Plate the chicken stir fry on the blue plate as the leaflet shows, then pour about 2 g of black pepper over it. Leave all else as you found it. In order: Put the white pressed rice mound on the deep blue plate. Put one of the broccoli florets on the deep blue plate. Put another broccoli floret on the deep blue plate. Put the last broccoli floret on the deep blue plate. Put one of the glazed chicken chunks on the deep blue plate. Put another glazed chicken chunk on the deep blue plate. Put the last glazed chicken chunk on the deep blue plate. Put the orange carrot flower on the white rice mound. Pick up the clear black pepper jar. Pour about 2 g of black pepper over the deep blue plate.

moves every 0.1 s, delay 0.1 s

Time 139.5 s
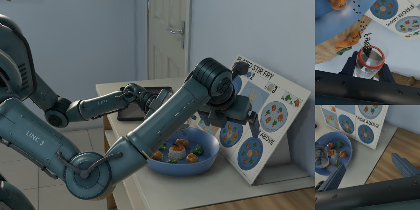C522 R545603469534577555585500448110e469602413 L523622506574521436552422535044e416634565

L493504498510502493500
L493505500513503492500
L496505502516504494500
L501503506518504498500
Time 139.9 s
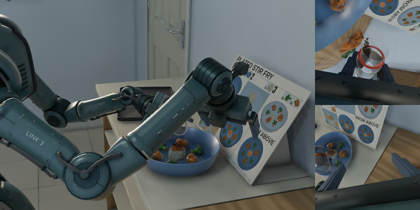C522 R545603469534577555585500448110e469602413 L521623506573525437545412518044e416634569

L503503509519505501500
L504503511519505502500
L504503511519505503500e519479516
L505502511518506503500
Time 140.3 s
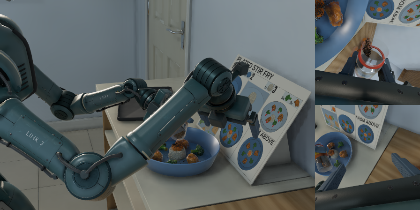C522 R545603469534577555585500448110e469602413 L522624509569541440547412493044e423627575

L505503511518507503500
L504503511518507503500
L504502511517507503500
L503502510516507503500
